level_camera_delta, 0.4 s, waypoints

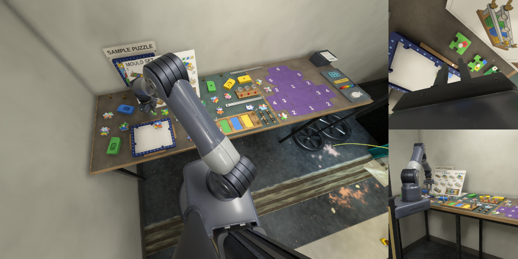R -259 673 470, 1 100 0, 36 0 93, 26. Base. Camera 732, 0 89 47, 100 0 0

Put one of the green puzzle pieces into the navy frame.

R486502527501564501500
